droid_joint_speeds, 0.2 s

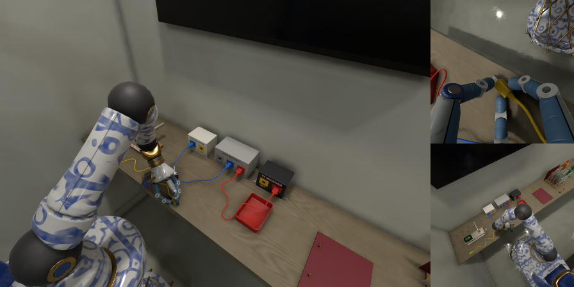R joints -3 48 31 112 126 -70 172, 403 49 18, -12 -61 -79, 14 77 -62, 25, tips 0 -22 146, 18 8 146, -18 8 146. Torso joints 494. Base. Camera 127 -352 705, 61 45 -65, 62 -79 2

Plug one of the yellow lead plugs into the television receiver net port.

[0.00, 0.00, 0.00, 0.00, 0.00, 0.00, 0.00, 0.87, 0.000, 0.021, -0.004, -0.023, -0.015, 0.000, 0.021, -0.012, -0.001, -0.001, 0.000, 0.000, 0.00]
